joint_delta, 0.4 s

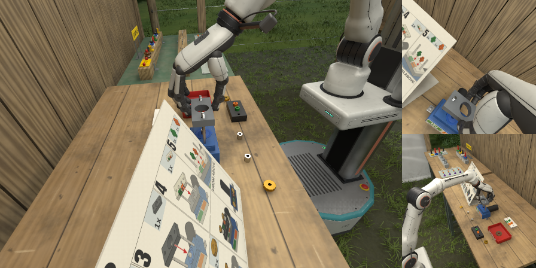R joints -22 25 77 -35 53 23, 747 235 160, -1 0 -100, 100 -7 -1, 51, tips 22 29 176, 29 101 178, 5 101 178, -18 99 173, -39 99 155. Torso joints 432. Camera 825 693 439, -12 -77 -63, -98 20 -6

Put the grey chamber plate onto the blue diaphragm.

R500514548494432554485t500520496i500489498m500495499r500496499l500500500
